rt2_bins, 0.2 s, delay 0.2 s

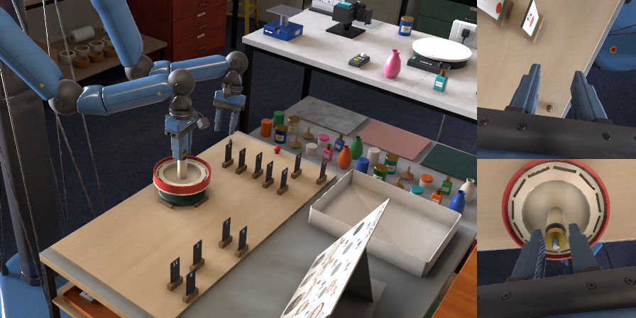R 504 120 160, 1 0 -100, 10 -100 0, 33. L 455 391 103, 9 -33 -94, -97 -26 0, 41. Base. Camera 1454 -961 1066, -48 69 -54, 80 60 6

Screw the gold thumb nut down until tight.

0 128 128 128 128 128 138 255 128 128 128 128 128 128 144 128 128 128
